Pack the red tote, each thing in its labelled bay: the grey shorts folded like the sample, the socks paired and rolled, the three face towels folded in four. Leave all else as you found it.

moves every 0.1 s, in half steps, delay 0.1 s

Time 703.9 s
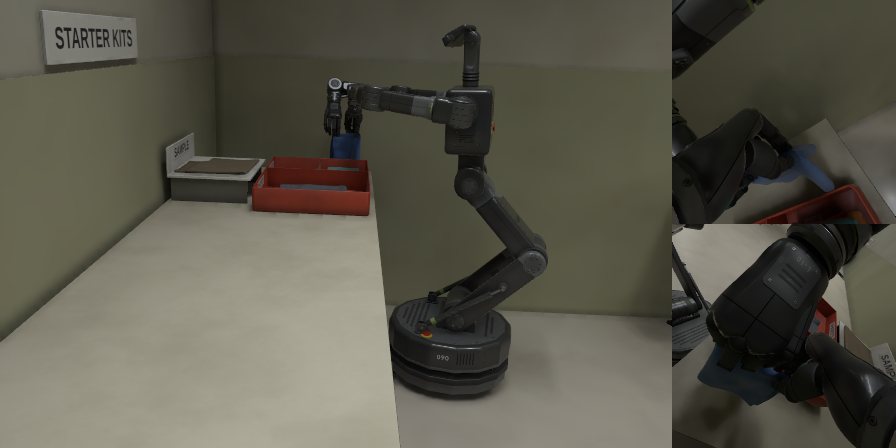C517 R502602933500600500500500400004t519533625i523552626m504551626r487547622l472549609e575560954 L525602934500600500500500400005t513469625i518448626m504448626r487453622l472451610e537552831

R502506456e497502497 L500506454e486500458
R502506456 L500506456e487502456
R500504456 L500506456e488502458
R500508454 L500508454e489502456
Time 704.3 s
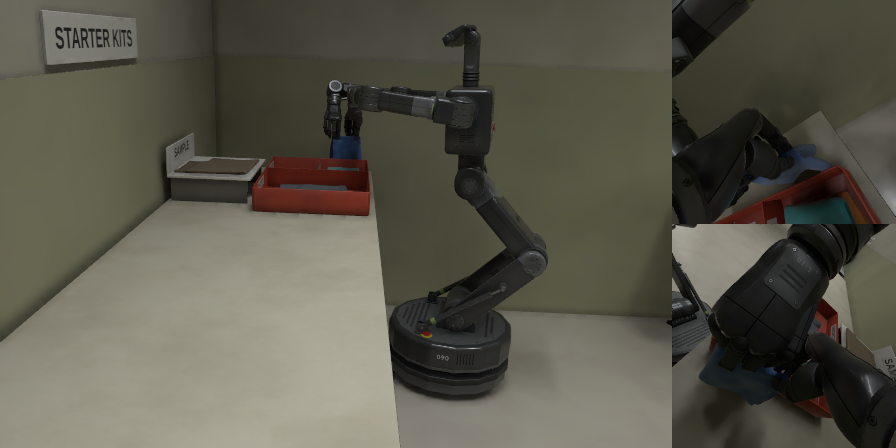C517 R502604925500600500500500400004t519533625i523552626m504551626r487547622l472549609e575561954 L525604924500600500500500400005t513469625i518448626m504448626r487453622l472451610e534552823

R502508456 L500508454e490502459
R502510456 L500508456e492504460
R501510458 L502508456e493502462
R501512458 L502512456
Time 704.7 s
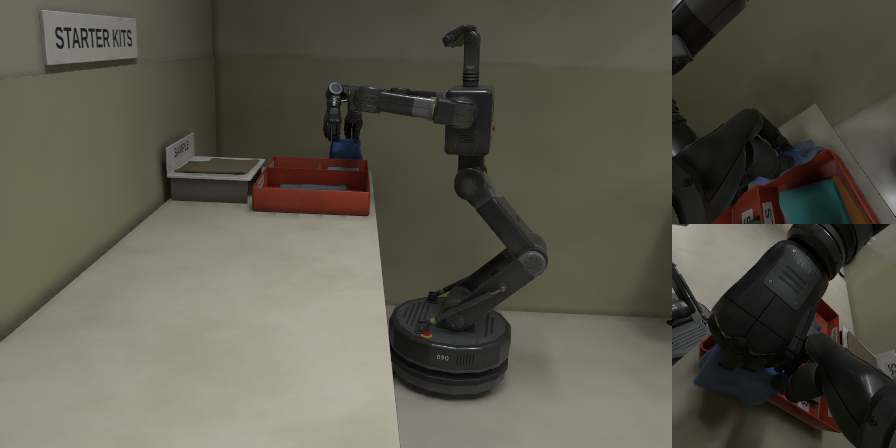C517 R502606916500600500500500400004t519533625i523552626m504551626r487547622l472549609e574562953 L525606916500600500500500400005t513469625i518448626m504448626r487453622l472451610e532552815

R501512458 L502514456
R501512458 L501514458
R500512460 L500512460
R501512465 L502512463
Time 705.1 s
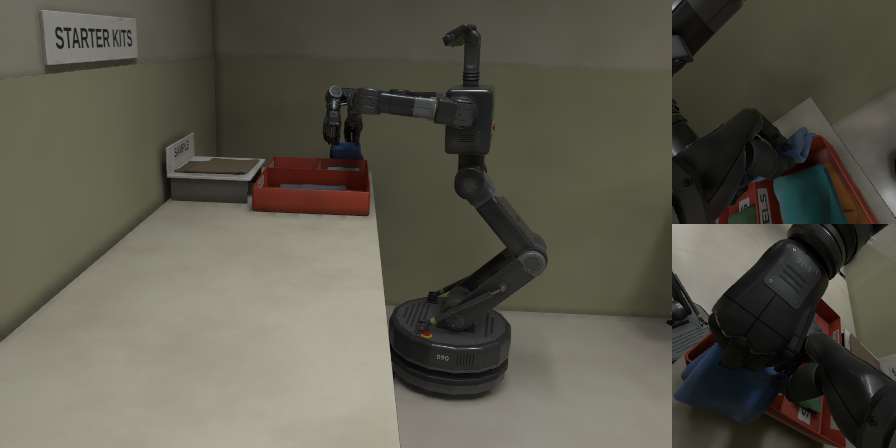C517 R502609909500600500500500400004t519533625i523552626m504551626r487547622l472549609e573564951 L525609909500600500500500400005t513469625i518448626m504448626r487453622l472451610e531553807

R500510468 L500510466
R501508471 L501510471
R502508475 L502508475
R502508480 L501508477
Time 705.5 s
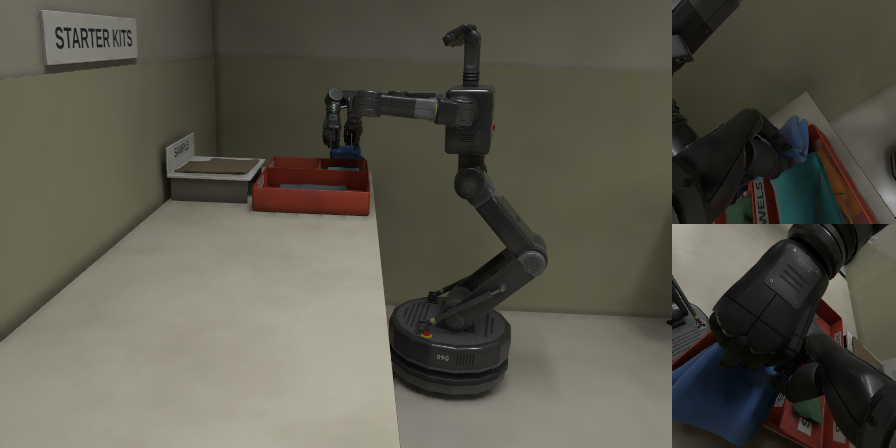C517 R502611903500600500500500400004t519533625i523552626m504551626r487547622l472549609e572565948 L525611902500600500500500400005t513469625i518448626m504448626r487453622l472451610e531554801

R501506484 L502506482
R501504485 L501504485
R502502488 L502502488
hold
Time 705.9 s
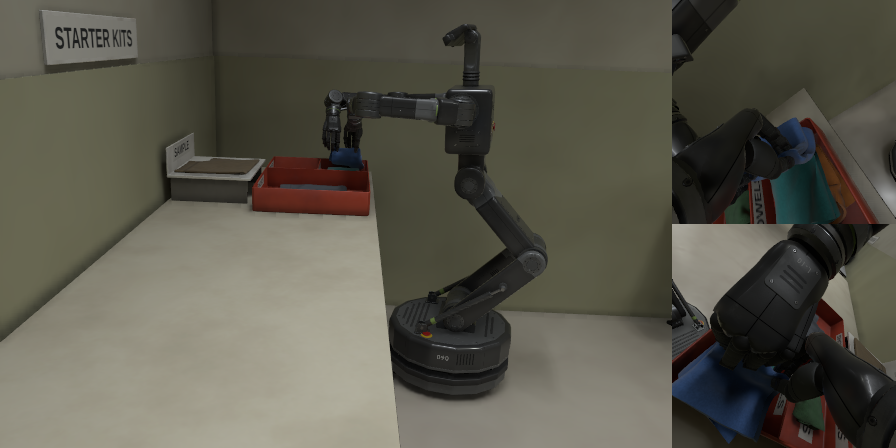C517 R502613899500600500500500400004t519533625i523552626m504551626r487547622l472549609e571566947 L525613899500600500500500400005t513469625i518448626m504448626r487453622l472451610e531555798

hold
hold
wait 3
R502498501 L504498501
hold
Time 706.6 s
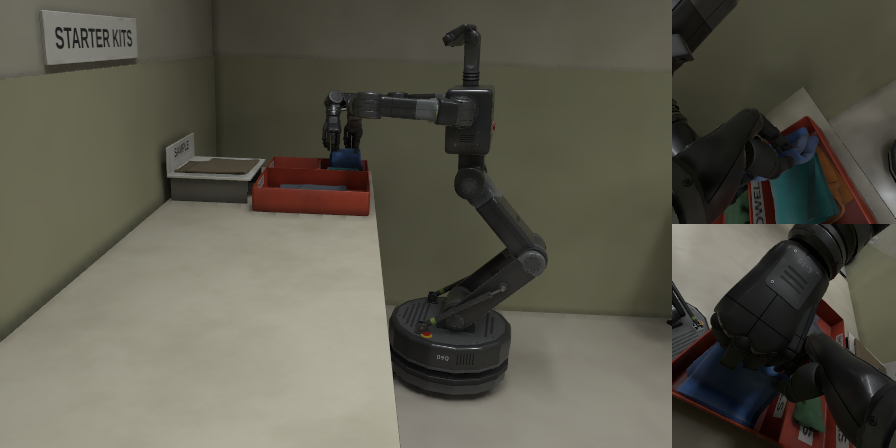C517 R502613898500600500500500400004t519533625i523552626m504551626r487547622l472549609e571567947 L524613898500600500500500400005t513469625i518448626m504448626r487453622l472451610e531555797

hold
R502498501
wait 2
R501500496 L502498494
R501500492 L502500492e500496494
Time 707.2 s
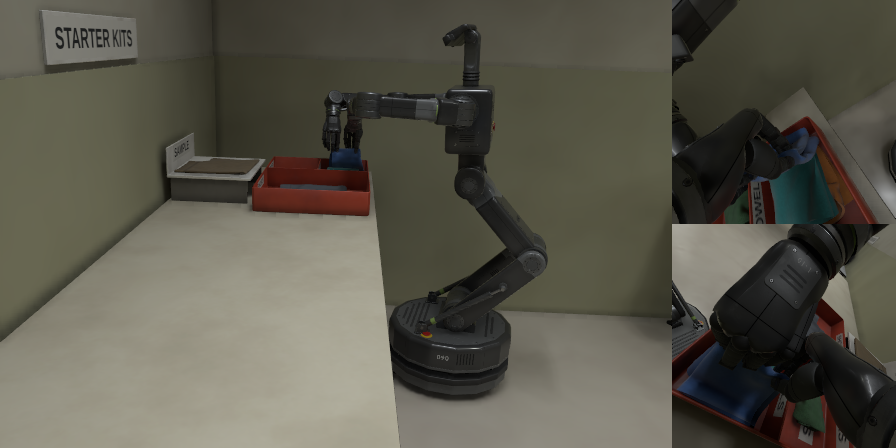C517 R502613899500600500500500400004t519533625i523552626m504551626r487547622l472549609e571567947 L525613898500600500500500400005t513469625i518448626m504448626r487453622l472451610e531555797

R501504485 L501504485e500500487
R500506481 L502508482e501500485
R499510477 L500510475
R500512473 L500512473
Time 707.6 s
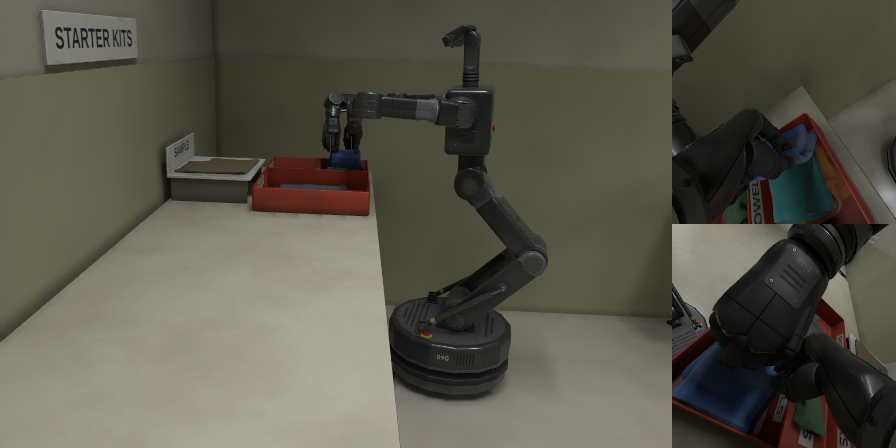C517 R502614896500600500500500400004t519533625i523552626m504551626r487547622l472549609e571567946 L524614896500600500500500400005t513469625i518448626m504448626r487453622l472451610e531555795

R501516471 L501516471
R501518471e494502485 L501518471
R500520473e494504485 L502520473
R502518475 L500520473
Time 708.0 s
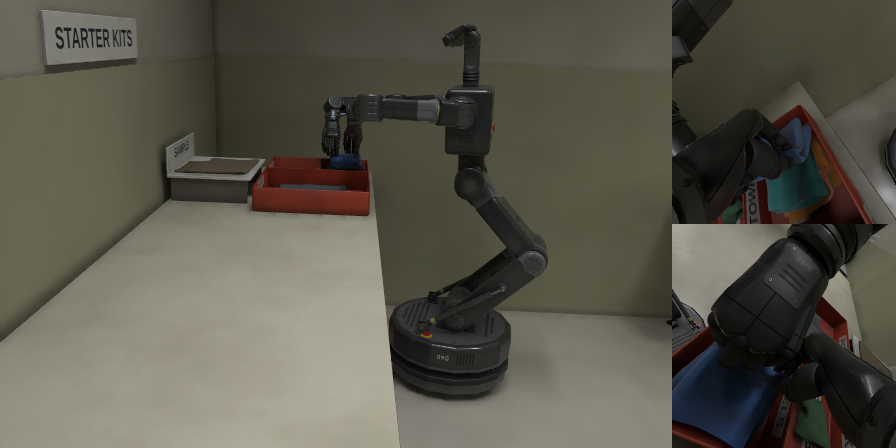C517 R501618891500600500499500400004t519533625i523552626m504551626r487547622l472549609e570569943 L524618890500600500500500400005t513469625i518448626m504448626r487453622l472451610e531557790

R502520475 L502520475
R501520477 L502520475
R501524477 L503522478
R501524477 L503524478
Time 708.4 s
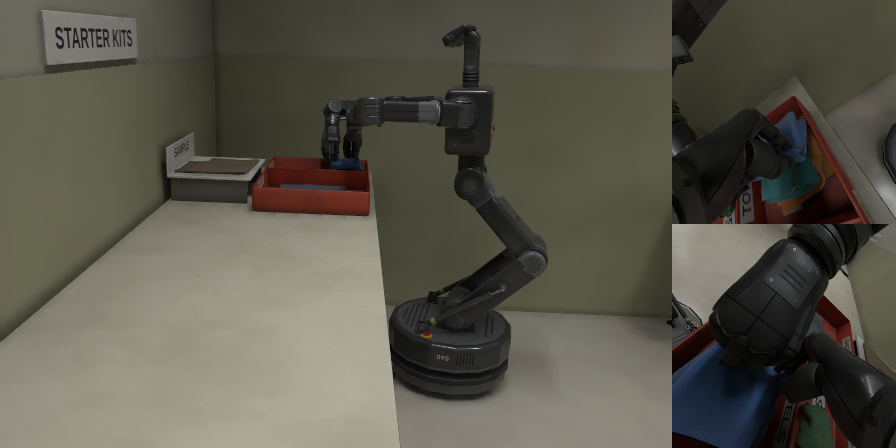C517 R501622886500600500500500400004t519533625i523552626m504551626r487547622l472549609e569570941 L524622886500600500500500400005t513469625i518448626m504448626r487453622l472451610e532559786

R503524478 L503526478
R502522480 L502524480
R501520484 L502520482
R502518486 L501516485
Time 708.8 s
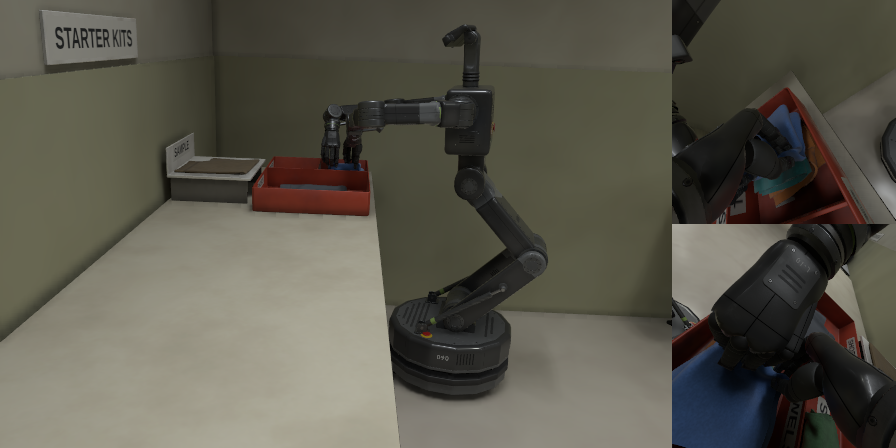C517 R501627882500600500499500400004t519533625i523552626m504551626r487547622l472549609e568573938 L524627882500600500500500400005t513469625i518448626m504448626r487453622l472451610e533562783

R501512490 L501512490
R502508494 L502508492
Le501496498
R503500499
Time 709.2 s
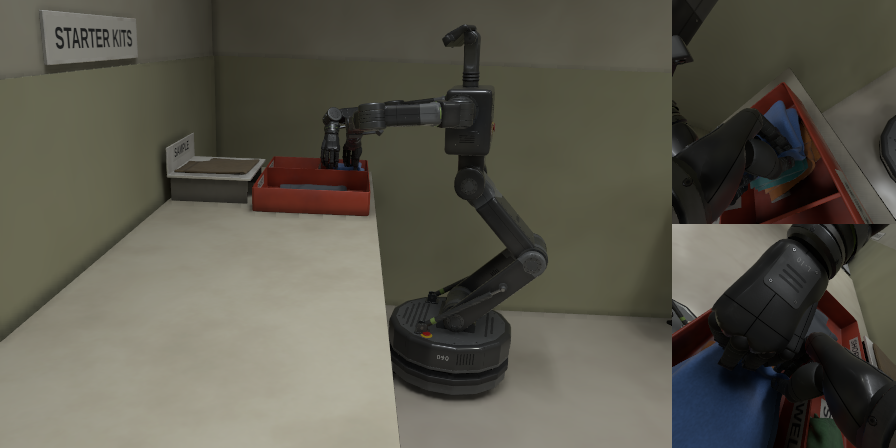C517 R501630880500600500500500400004t519533625i523552626m504551626r487547622l472549609e567575936 L524630880500600500500500400005t513469625i518448626m504448626r487453622l472451610e533563781

L502498501
hold
hold
L503498499502500501500
L503496499506500500500
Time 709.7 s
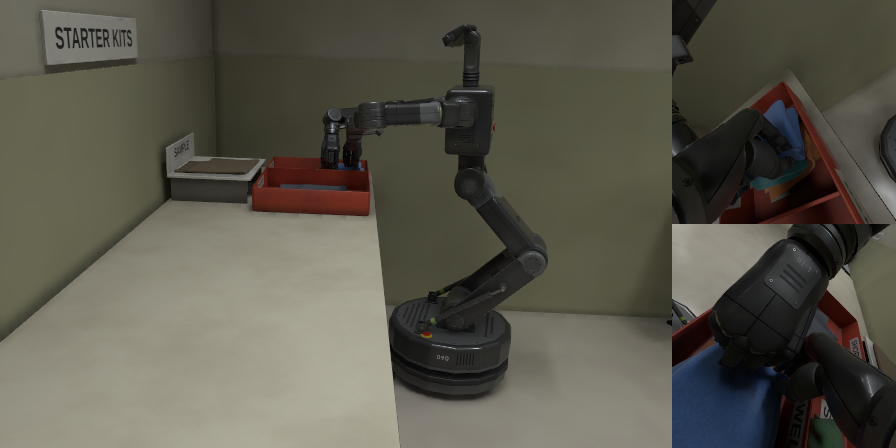C517 R501630880500600500500500400004t519533625i523552626m504551626r487547622l472549609e567575936 L524630880500600500500500400005t513469625i518448626m504448626r487453622l472451610e533563781

R501496498 L501494496511500499500
L502494494515500501500
R501494496 L502494492519500500500
R501494496 L502492492521500500500
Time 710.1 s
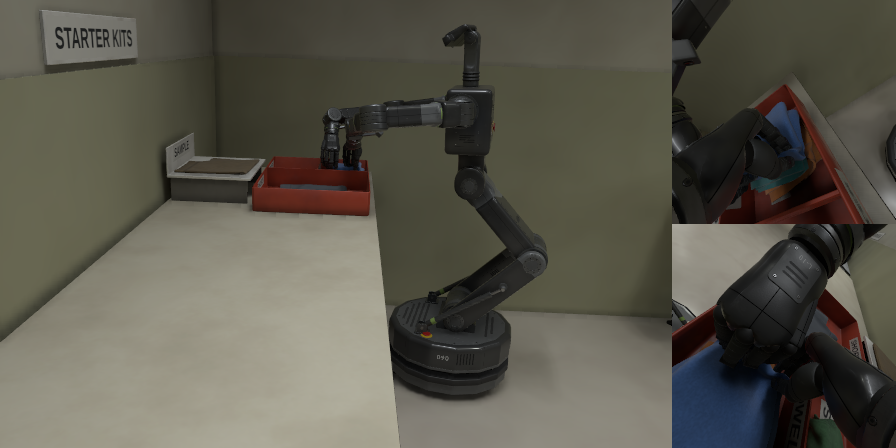C517 R501630880500600500500500400004t519533625i523552626m504551626r487547622l472549609e567575936 L524629879500600506499506400005t513469625i518448626m504448626r487453622l472451610e534564778

R502494494 L501490492523500499500
R502494494 L501490492525500500500
R502494494 L501490492525498500500m500508496
R500494494 L502490492525498500500
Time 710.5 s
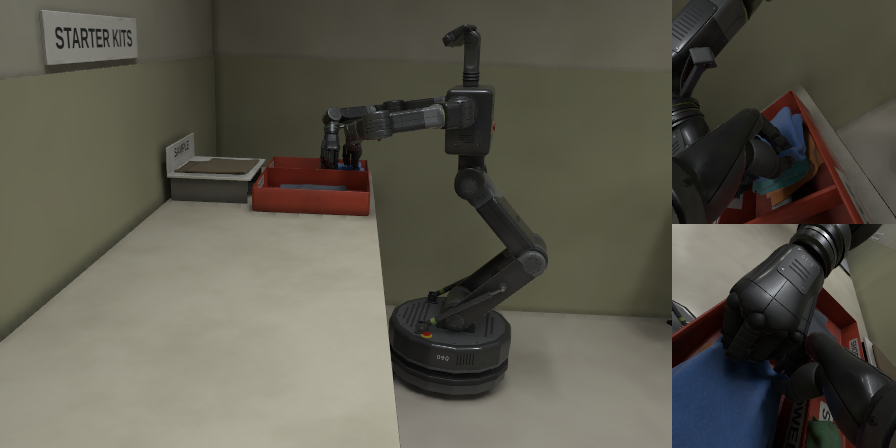C517 R501629879500600500500500400004t519533625i523552626m504551626r487547622l472549609e567574935 L524628878500597523499523403005t513468625i518448626m504448626r487452622l472451610e537569771

R500494494 L503490490525500500500t505474491
R500494494 L501492490525500500500m501509496
R502494494 L501492490525500500500
R502494494 L501492492527500500500
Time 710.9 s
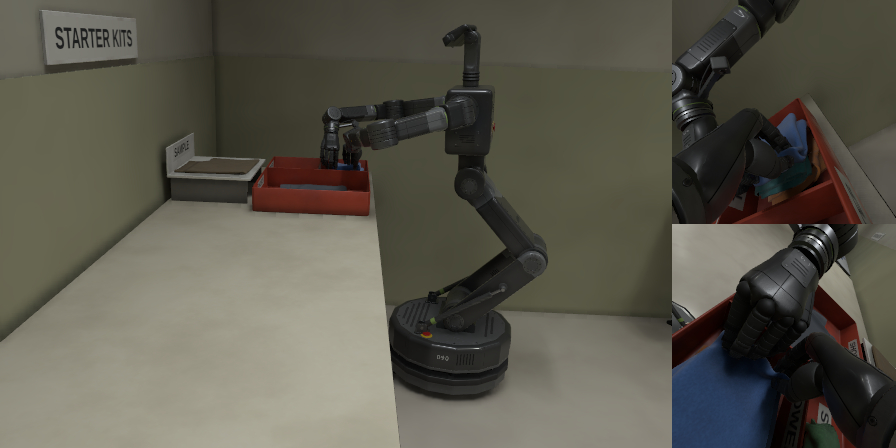C517 R501628877500600500500500400004t519533625i523552626m504551626r487547622l472549609e567574934 L524626877500592539499539408005t513467625i518447626m503447627r487452622l472451610e541576764

R502494494 L501494490525500500500
R501494492 L501494490525500500500
R501496492 L501494490523500499500
R500496494 L502494492523500499500
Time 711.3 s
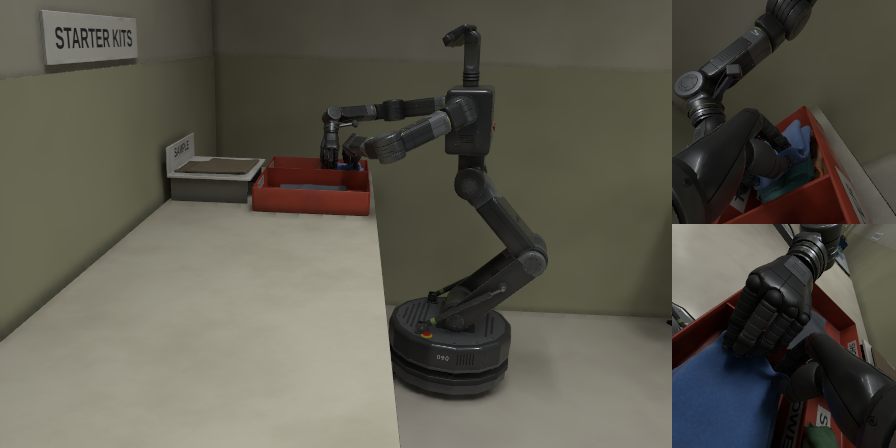C517 R500627876500600500500500400004t519533625i523552626m504551626r487547622l472549609e566574933 L523625875500585553499553415005t513467625i518447626m503447627r487452622l472451610e547586758

R502496494 L502496494519500500500
R502496494 L504498495516500501500
L503498497513498500500
R501498498 L501498496509498499500
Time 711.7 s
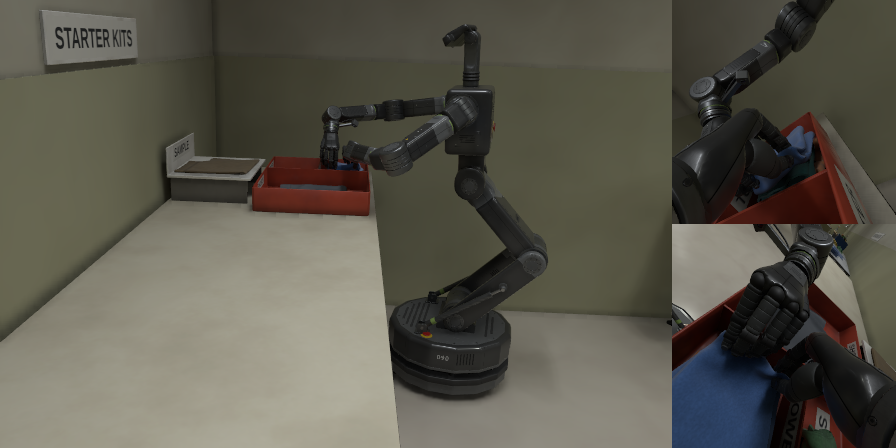C517 R500627874500600500500500400004t519533625i523552626m504551626r487547622l472549609e566574932 L523624874500577563499563423005t513466625i518447626m503447627r487452622l472451610e553595756

hold
L502496501502500501500
hold
hold
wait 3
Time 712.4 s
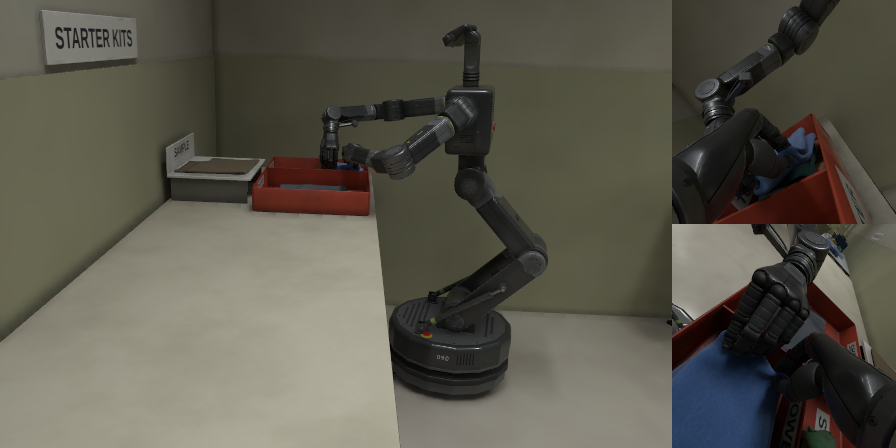C517 R500627874500600500500500400004t519533625i523552626m504551626r487547622l472549609e566574932 L523624874500575566500566425005t513466625i518447626m503447627r487452622l472451610e555598756

L505498504
hold
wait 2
R502498501502500501500
R503498503504502501500
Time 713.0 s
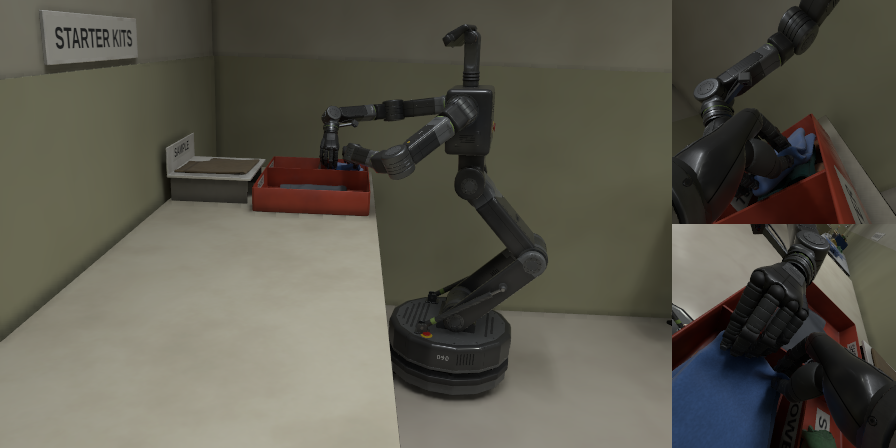C517 R500627874500600500500500400004t519533625i523552626m504551626r487547622l472549609e566574932 L523624874500575566500566425005t513466625i518447626m503447627r487452622l472451610e555598756

R503500503508502501500
R503502505511504499500
R503504505515504501500
R504504508515504501500
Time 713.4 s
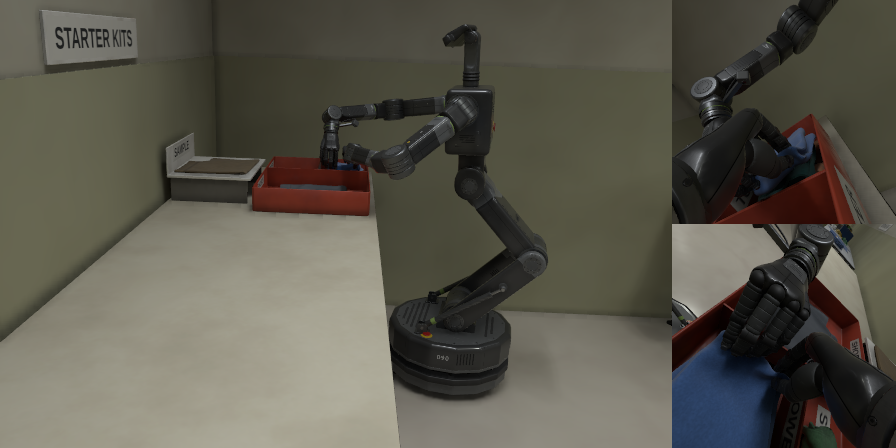C517 R500628875500600505498505400004t519533625i523552626m504551626r487547622l472549609e566573932 L523624874500575566500566425005t513466625i518447626m503447627r487452622l472451610e555598756

R503502509515504501500
R503502509515504499500e496480492
R503502509515506499500
R503504509517506499500
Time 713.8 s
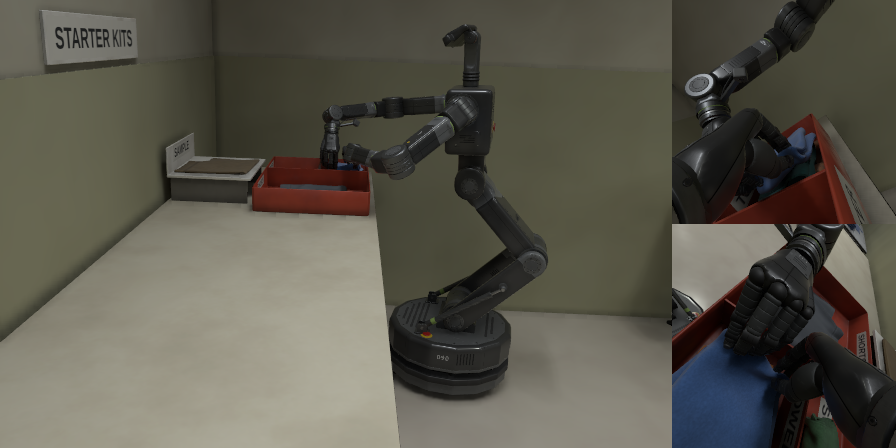C517 R501629876501599515495515401004t519533625i523552626m504551625r487547622l472549609e565570931 L523624874500575566500566425005t513466625i518447626m503447627r487452622l472451610e555598756

R505502510515508499500
R505502510515506499500
R505502512513506500500
R503502509513506500500m500493497
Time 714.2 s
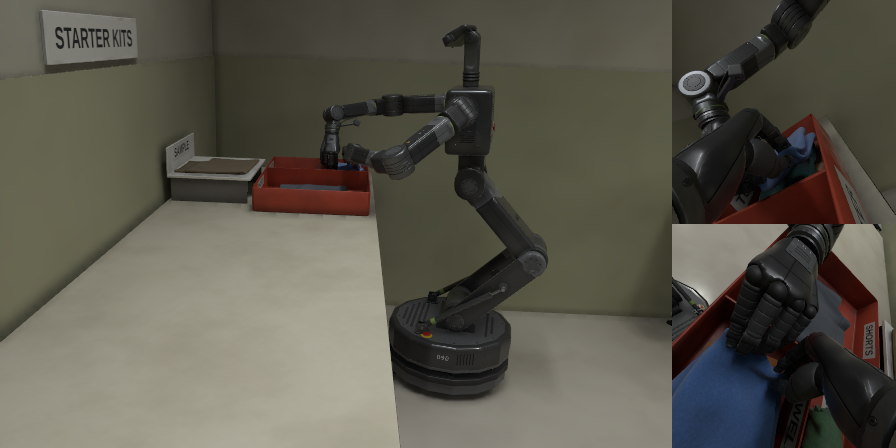C517 R501629878503597525491525404004t518532625i523552626m504551625r487547622l472549609e564567930 L523624874500575566500566425005t513467625i518447626m503447627r487452622l472451610e555598756

R503502509511506499500
R504502508
R502502507504502501500
R502500507502500501500m501493497
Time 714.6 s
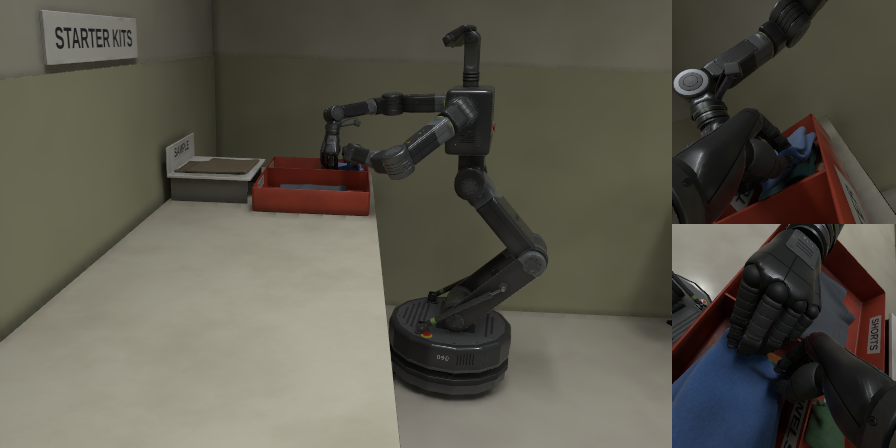C517 R502630879504595530488530405004t518532625i523551626m504550625r487547622l472549609e564566929 L523624874500575566500566425005t513467625i518447626m503447627r487451623l472451610e555598756

hold
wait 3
L504498499498500499500
L503498499496502501500
R501500504502502501500 L503498499493502502500
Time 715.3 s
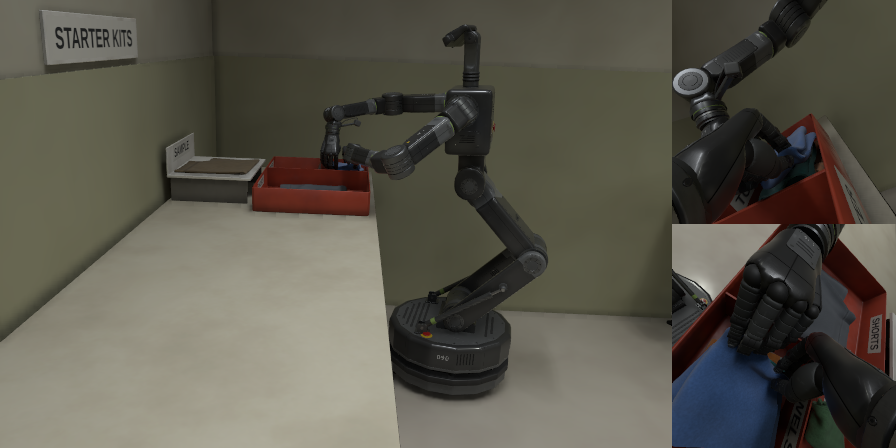C517 R502630879504595530488531406004t518532625i523551626m504550625r487547622l472549609e564566929 L523624874501576565500565424005t513467625i518447626m503447627r487451623l472451610e555598756

L503496499491502501500e485474501
R503500505502502501500 L504498499487504500500
R503500505502502501500 L504498499485504499500
L504500499483504501500
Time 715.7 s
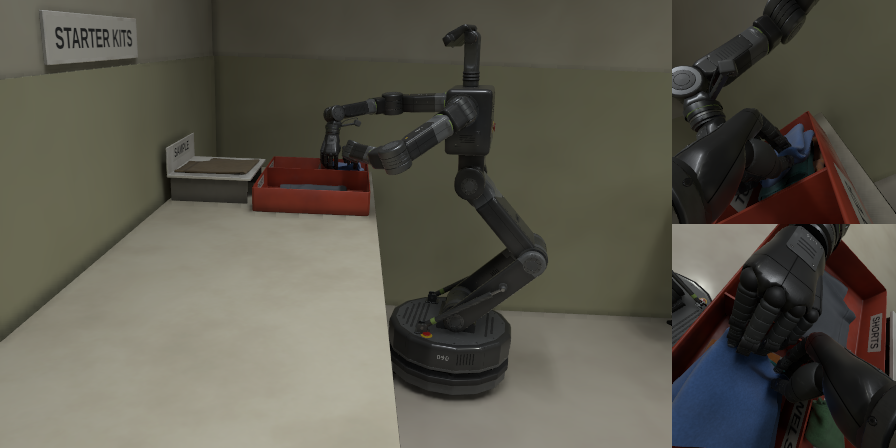C517 R502630879504595531487531406004t518532625i523551626m504550625r487547622l472549609e564566929 L523625874502580560498560420005t513467625i518447626m503447627r487451623l472451610e553594757

R502500507502504501500 L503500499485504501500
L503500497483506501500
L503500497483506501500
R503500505502502501500 L504500499482506503500
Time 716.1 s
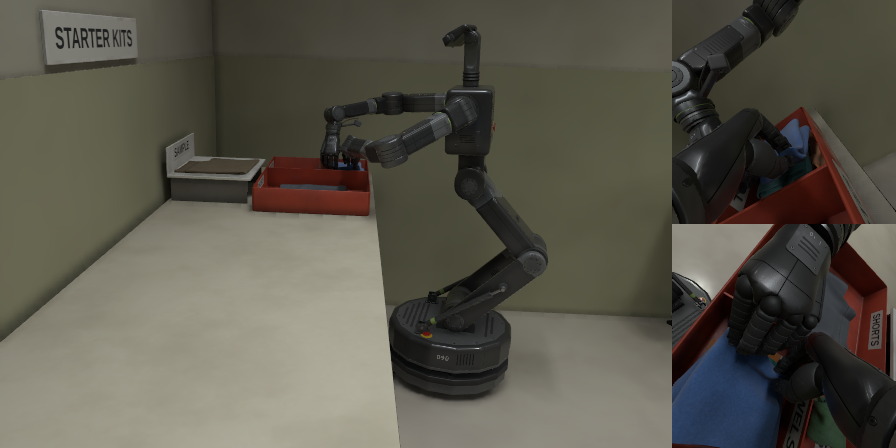C517 R502630880505595532485532406004t518532625i523551626m504550625r487547622l472549609e564566929 L523625874503585553495553415005t513467625i518447626m503447627r487451623l472451610e549589758

L504502499482506503500t504474490
R503502505502504501500 L505504497482508503500
R502500507 L505504497480508502500
R504500508 L505504497480508502500e482470515
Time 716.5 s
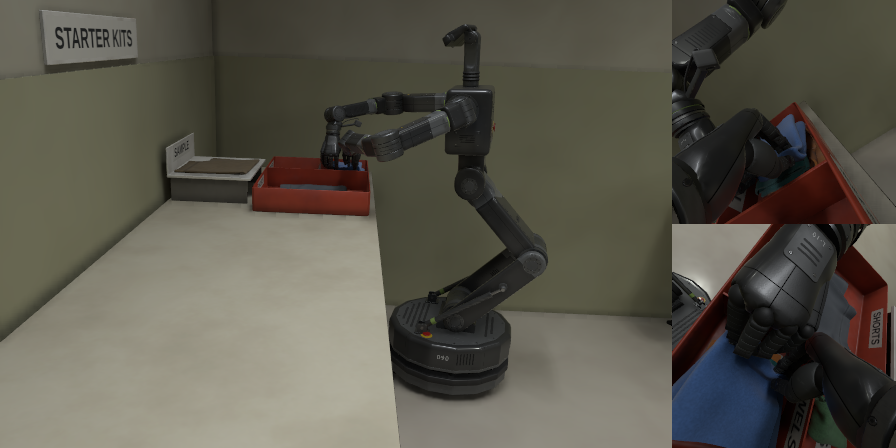C517 R502630880505594532483533407004t518532625i523551626m504550625r487547622l472549609e564566930 L524627873505591542490542410005t514467625i518447626m503448627r487451623l472451610e546584760

R504500508503502499500 L505504497482506503500
L503504497484506503500
R503500505502502501500 L503504497487506502500
L503502497489504501500
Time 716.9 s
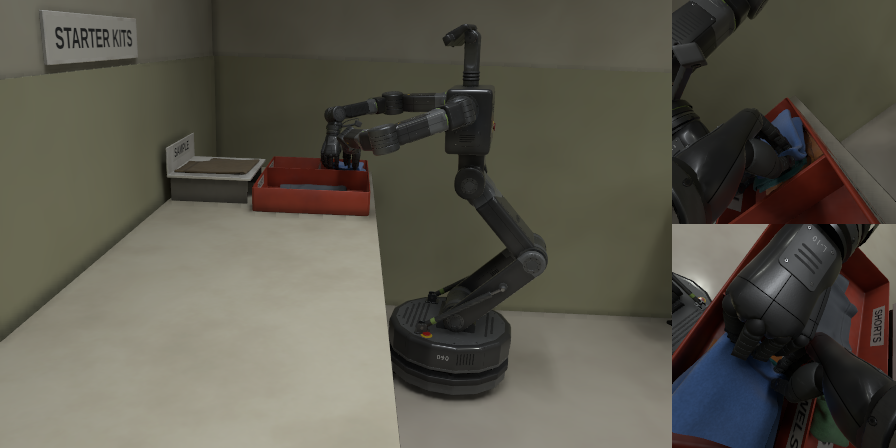C517 R503630880507594533483534408004t518532625i523551626m504550625r487547622l472549609e564565930 L524628872505595532485532407005t514468625i518448626m503448627r487451623l472451610e543580763

R502498507500502500500 L505502497491502501500
hold
hold
L504498499498500499500
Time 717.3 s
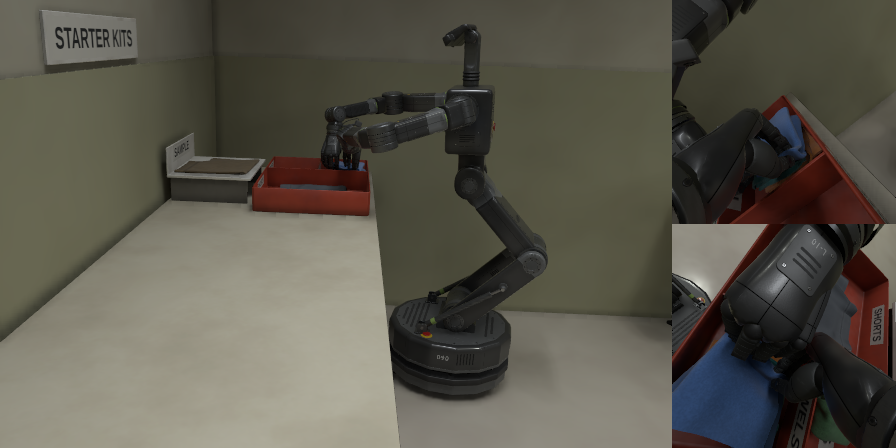C517 R503630880507594533482534408004t518532625i523552626m504550625r487547622l472549609e564565930 L524628872504596528483528406005t514468625i518448626m503448627r487451623l472451610e542578765

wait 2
R501498504
R499498504499496502500 L504498501500496500500
R497496501497494501500 L504498501501494498500
R497496501497492501500 L505498504503492499500
R497496501496492501500 L504496506503492499500
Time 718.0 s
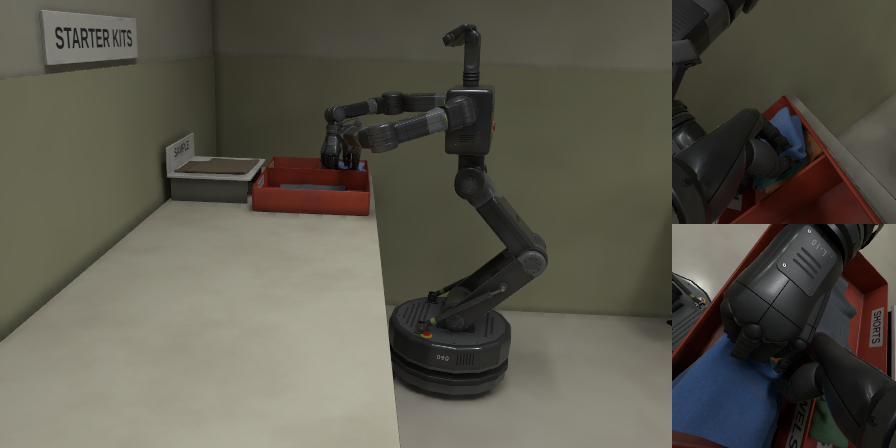C517 R502630880506595532484533407004t518532625i523552626m504550625r487547622l472549609e564566930 L524628872504596529485529405005t514468625i518448626m503448627r487451623l472451610e541578765

R498496499496490501500 L504496508504490499500
R496496499493488502500 L504496508504490499500
R497496497493486502500 L504496508504488499500i501516494
R499498497493488502500 L504496508504488499500
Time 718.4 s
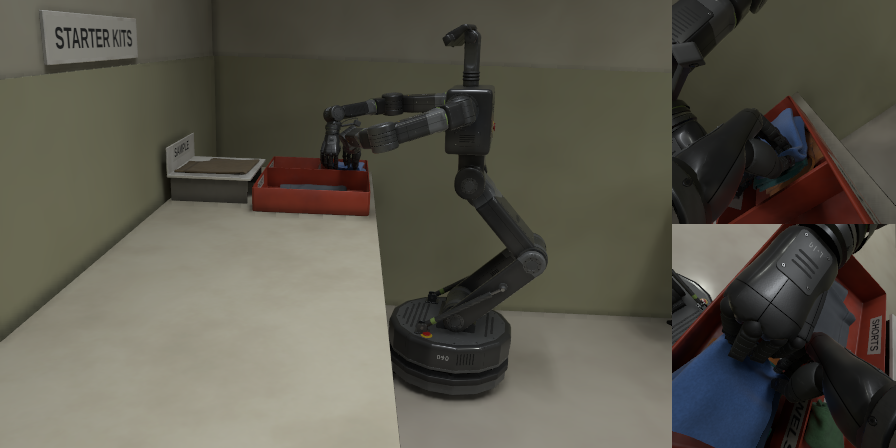C517 R501630879503596529490529405004t518532625i523552626m504550626r487547622l472549609e564566929 L524628874503595532490532406005t513468625i518448626m503448627r487452622l472451610e542578764

R499498497494488500500t499526490 L503496509504488499500
R499496497494488500500 L501498509504488499500t505472490
R499496497494486500500i496486494 L501498511502488501500
R499496496496486501500 L501498511502488501500e492482504
